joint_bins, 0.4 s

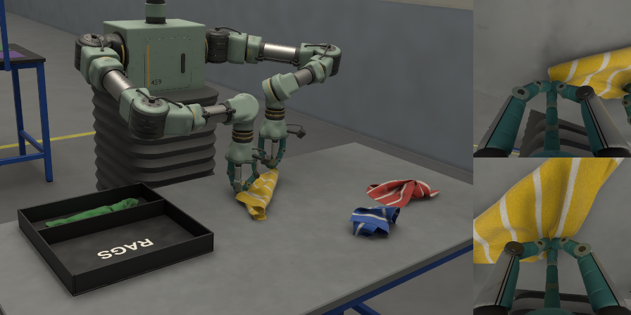R joints 74 5 -91 97 -141 109 -13, 419 60 22, 0 0 -100, -34 -94 0, 1, tips 0 -10 145, 6 2 146, -7 4 146. L joints 86 52 -103 132 -132 95 21, 362 221 50, 0 0 -100, 85 -53 0, 0, tips 0 7 146, 6 -6 147, -6 -4 147. Torso joints 395. Base. Camera 1593 -843 655, -75 57 -34, 59 81 4

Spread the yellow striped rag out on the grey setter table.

139 127 132 132 136 135 127 45 128 128 128 128 128 128 128 128 128 128 128 128 128 128 128 128 58 128 128 128 128 128 128 128 128 128 128 128 128 128
